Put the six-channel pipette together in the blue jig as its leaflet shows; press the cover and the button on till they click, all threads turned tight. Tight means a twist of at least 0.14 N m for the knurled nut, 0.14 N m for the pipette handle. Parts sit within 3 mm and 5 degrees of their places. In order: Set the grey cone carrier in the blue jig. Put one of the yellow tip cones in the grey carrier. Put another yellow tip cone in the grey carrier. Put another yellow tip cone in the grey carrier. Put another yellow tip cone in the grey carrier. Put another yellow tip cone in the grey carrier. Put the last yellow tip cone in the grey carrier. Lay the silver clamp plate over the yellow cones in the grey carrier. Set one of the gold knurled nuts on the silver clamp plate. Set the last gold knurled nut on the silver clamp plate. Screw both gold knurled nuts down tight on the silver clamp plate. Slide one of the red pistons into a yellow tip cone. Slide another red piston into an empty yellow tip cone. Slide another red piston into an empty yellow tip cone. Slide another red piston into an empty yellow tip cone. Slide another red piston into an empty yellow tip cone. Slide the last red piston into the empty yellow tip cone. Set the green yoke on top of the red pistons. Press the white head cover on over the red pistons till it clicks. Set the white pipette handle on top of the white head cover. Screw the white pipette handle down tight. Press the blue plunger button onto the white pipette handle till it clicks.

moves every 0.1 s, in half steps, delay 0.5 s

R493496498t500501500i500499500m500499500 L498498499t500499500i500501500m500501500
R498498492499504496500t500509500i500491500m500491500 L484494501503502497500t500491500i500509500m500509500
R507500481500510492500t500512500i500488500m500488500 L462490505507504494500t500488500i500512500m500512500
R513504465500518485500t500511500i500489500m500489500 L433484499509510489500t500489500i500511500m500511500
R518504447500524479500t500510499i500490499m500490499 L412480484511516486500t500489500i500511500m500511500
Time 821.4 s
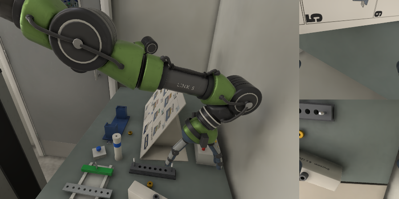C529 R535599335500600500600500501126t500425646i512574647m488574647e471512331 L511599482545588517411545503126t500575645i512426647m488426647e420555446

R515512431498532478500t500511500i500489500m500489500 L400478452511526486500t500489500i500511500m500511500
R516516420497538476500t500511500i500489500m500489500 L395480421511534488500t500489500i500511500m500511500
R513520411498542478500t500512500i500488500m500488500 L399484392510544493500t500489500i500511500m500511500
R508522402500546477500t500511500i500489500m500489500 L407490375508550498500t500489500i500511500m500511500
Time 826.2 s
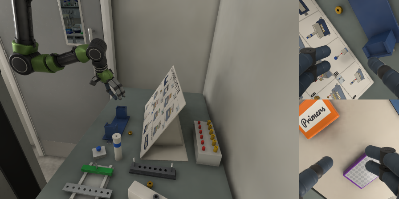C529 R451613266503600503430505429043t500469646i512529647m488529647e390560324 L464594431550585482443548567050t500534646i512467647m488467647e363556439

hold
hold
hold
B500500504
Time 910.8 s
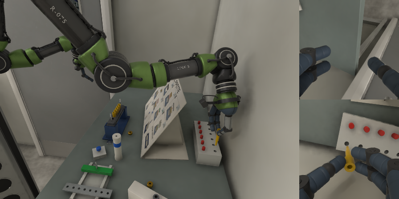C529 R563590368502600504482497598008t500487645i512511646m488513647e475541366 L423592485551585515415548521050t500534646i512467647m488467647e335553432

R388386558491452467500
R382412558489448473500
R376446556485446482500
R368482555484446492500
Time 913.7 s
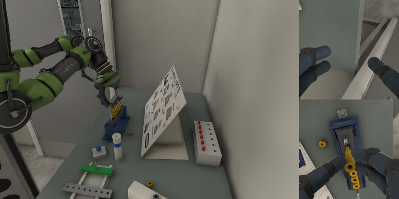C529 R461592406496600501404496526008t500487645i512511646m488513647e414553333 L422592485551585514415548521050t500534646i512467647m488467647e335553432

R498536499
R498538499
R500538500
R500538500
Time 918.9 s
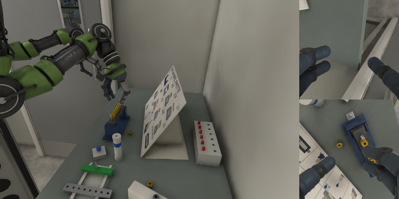C529 R469581399495600504413493549036t500473645i512527647m488526647e410545336 L422584485551585514415548521050t500534646i512467647m488467647e335545432

B447522453
B457518461
B470513472
B484506485
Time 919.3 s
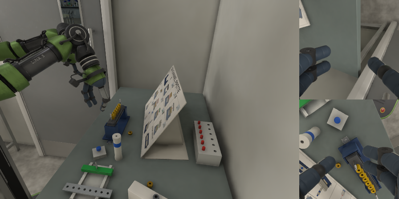C529 R450580383495600505419493558036t500473645i512527647m488526647e388545328 L413583474552585508418548531050t500534646i512467647m488467647e322544431

L510502501
hold
hold
hold
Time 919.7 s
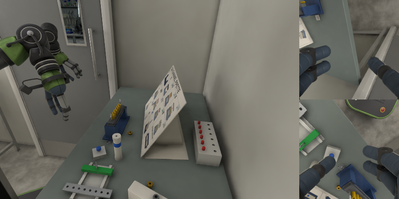C529 R426580369497600505427494568036t500473645i512527647m488526647e357545322 L401583464554584502423548541050t500534646i512467647m488467647e306545433

hold
hold
hold
hold
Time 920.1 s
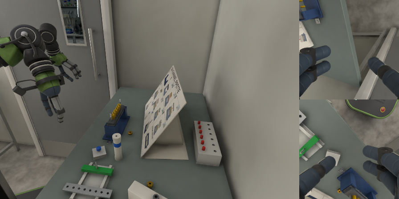C529 R425580367496600505428494569036t500473645i512527647m488526647e351545322 L402584463553585501423548542050t500534646i512467647m488467647e304545433

hold
R504502496500502500500
R511514483500510500500
R523528466500522500500
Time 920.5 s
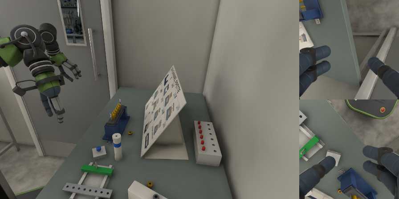C529 R424580367496600505428494569036t500473645i512527647m488526647e351545321 L401583463553585501423548542050t500534646i512467647m488467647e303545433

R541550439498542500500
R557566418498564500500
R570580401496584500500
R577586394496596500500
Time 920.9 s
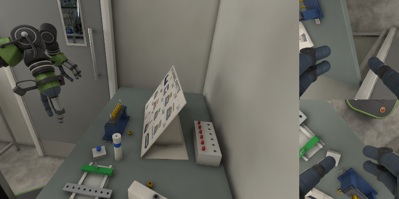C529 R425580367496600505428494570036t500473645i512527647m488526647e351545322 L401583463553585501423548542050t500534646i512467647m488467647e303545433

R579588392496598500500
R575584396496590500500
R561570411496570500500
R546554431496550500500
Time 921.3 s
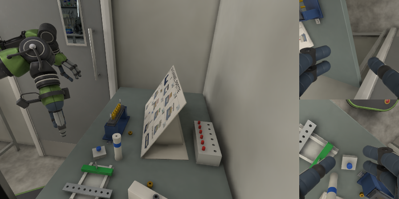C529 R432589357497600506448494585036t500473645i512527647m488526647e350546325 L401583463553585501423548542050t500534646i512467647m488467647e304545433

R527532458496528498500
hold
hold
hold
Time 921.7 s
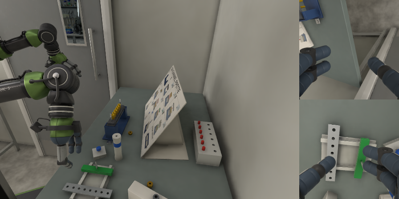C529 R444603340499600505499495600036t500473645i512527647m488526647e359548334 L401583463553585501423548542050t500534646i512467647m488467647e303545433

hold
hold
R504522498
R512546497
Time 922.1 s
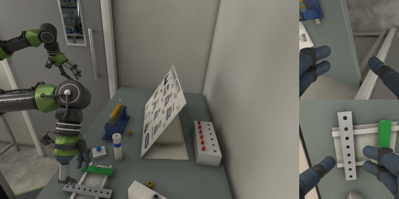C529 R449609333500600504515496599036t500473645i512527647m488526647e366548337 L401583463553585501423548542050t500534646i512467647m488467647e303545433

R518574495
R522584496
R516580497
R508566499
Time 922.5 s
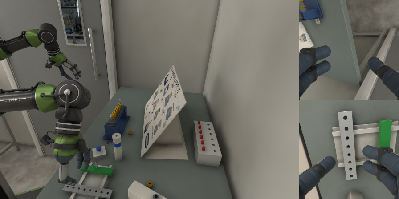C529 R449609333501600504515496599036t500473645i512527647m488526647e366548337 L401583463553585501423548542050t500534646i512467647m488467647e303545433

R502540500
hold
R498504500
hold
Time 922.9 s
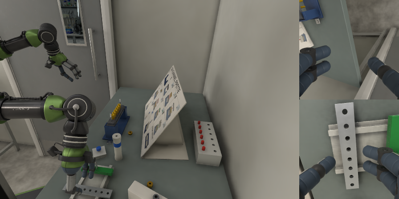C529 R453620332500600503515496599036t500473645i512527647m488526647e370548337 L401583463553585501423548542050t500534646i512467647m488467647e303545433

hold
hold
Rt500505500i500495500m500495500
hold
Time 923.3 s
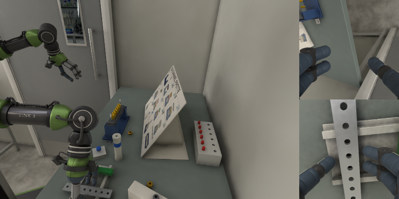C529 R454627332501600504515496599036t500473645i512527647m488526647e373548338 L401583463553585501423548542050t500534646i512467647m488467647e303545433

Rt500505500i500495500m500495500
Rt500505500i500495500m500495500
Rt500505500i500495500m500495500
Rt500505500i500495500m500495500
Rt500502499i500499499m500498499
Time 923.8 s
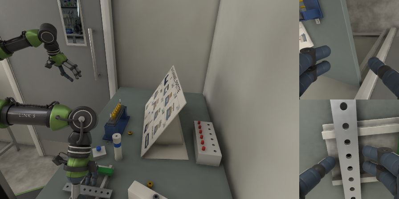C529 R454628332501600504515496599033t500475646i512525647m488524647e373548338 L401583463553585501423548542050t500534646i512467647m488467647e303545433

Rt500505498i500497498m500496498
Rt500508497i500494498m500494498
Rt500509497i500493498m500493498
hold
hold
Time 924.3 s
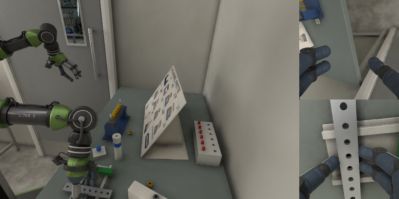C529 R453627332501600504515496599023t500479646i512520647m488519647e373548338 L401583463553585501423548542050t500534646i512467647m488467647e304545433

R498474500500496500500
R498448500500490500500
R500408506500478500500
R499380512500466500500
R500362526500454500500
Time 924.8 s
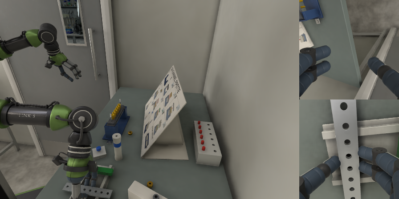C529 R453628332501600504515496599022t500480645i512519646m488519647e373548338 L401583463553585501423548542050t500534646i512467647m488467647e304545433

R499364540500448500500
R499386558500448500500
R500414574500450500500
R501446592500450500500
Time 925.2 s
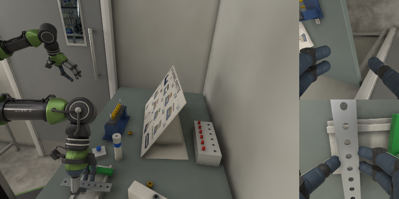C529 R454618333500600504508496600022t500480645i512519646m488519647e371548337 L401583463553585501423548542050t500534646i512467647m488467647e304545433

R503470609500446502500
R504486629500438500500
R504494647502430500500
R503498659502424500500
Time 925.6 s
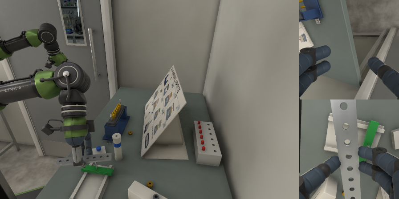C529 R454597340500600503480497598022t500480645i512519646m488519647e367548337 L401583463553585501423548542050t500534646i512467647m488467647e303545433

R503500663502422500500
R505500665502424500500
R505500665502428500500
R505498663502432500500
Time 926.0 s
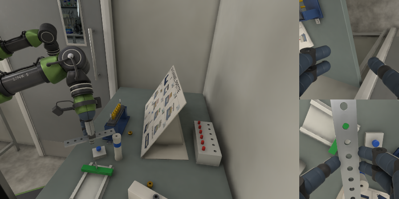C529 R455592358498600502450497587022t500480645i512519646m488519647e369548337 L401583463553585501423548542050t500534646i512467647m488467647e304545433

R503500661502436500500
R502504647504446500500
R502510627504458500500
R501518588502472500500
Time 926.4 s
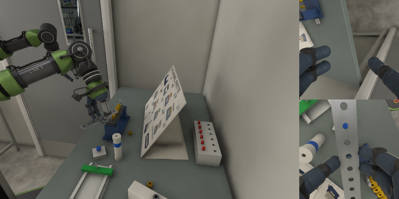C529 R456592385497600501418497557022t500480645i512519646m488519647e374548341 L401583463553585501423548542050t500534646i512467647m488467647e304545433

R502522552502484500500
R500518522502492500500
hold
R498502500
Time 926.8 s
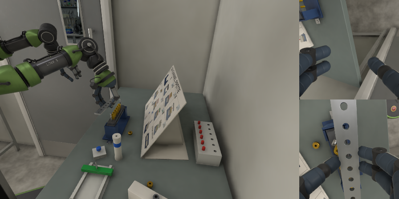C529 R456593411496600500403496525022t500480645i512519646m488519647e382546351 L401584463553585501423548542050t500534646i512467647m488467647e303545433

hold
hold
hold
R514500497
